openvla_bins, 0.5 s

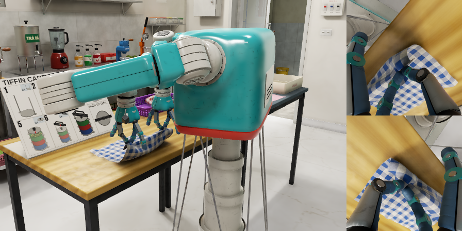R -40 45 1216, -1 95 30, -63 23 -74, 0, tips 0 -9 121, 75 0 122, 0 4 119, -75 0 122. L -152 87 1078, 1 95 30, -64 24 -73, 0, tips 0 3 124, 75 0 122, 0 -9 124, -85 0 118. Base. Camera 469, 0 -96 -29

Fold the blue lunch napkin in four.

87 111 160 128 114 124 0 128 128 128 128 128 128 128 128 128 128 128 128 95 114 154 128 114 124 0 128 128 128 128 128 128 128 128 128 128 128 128 128 128 128
